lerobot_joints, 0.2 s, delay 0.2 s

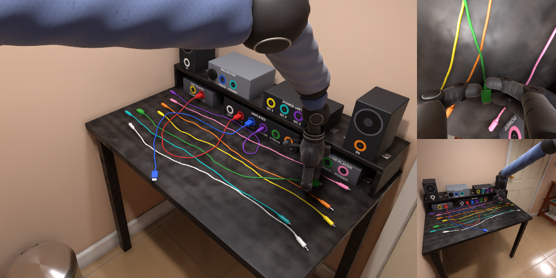R joints 59 89 -104 64 -47 11 102, 351 -1072 3, -3 -11 -99, 87 -50 3, 10, tips 0 -20 158, 15 7 159, -15 19 160. Torso joints 829. Base. Camera -411 -650 775, 80 -10 -60, -12 -99 1
{"j1.pos": 59.3, "j2.pos": 89.1, "j3.pos": -104.2, "j4.pos": 63.9, "j5.pos": -47.4, "j6.pos": 10.9, "j7.pos": 101.7, "grip.pos": 7, "thumb_x.pos": 0.0, "thumb_y.pos": -20.0, "thumb_z.pos": 157.7, "index_x.pos": 15.2, "index_y.pos": 6.7, "index_z.pos": 159.2, "middle_x.pos": -15.2, "middle_y.pos": 19.0, "middle_z.pos": 159.8, "t1.pos": 828.8, "forward.pos": 0.0, "left.pos": 0.0, "turn_left.pos": 0.0}

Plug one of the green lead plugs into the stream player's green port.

{"j1.pos": 59.8, "j2.pos": 89.9, "j3.pos": -103.4, "j4.pos": 64.8, "j5.pos": -48.8, "j6.pos": 10.3, "j7.pos": 101.2, "grip.pos": 0, "thumb_x.pos": 0.0, "thumb_y.pos": -6.6, "thumb_z.pos": 151.4, "index_x.pos": 15.2, "index_y.pos": -3.4, "index_z.pos": 154.1, "middle_x.pos": -15.2, "middle_y.pos": 8.4, "middle_z.pos": 155.2, "t1.pos": 828.8, "forward.pos": 0.0, "left.pos": 0.0, "turn_left.pos": 0.0}
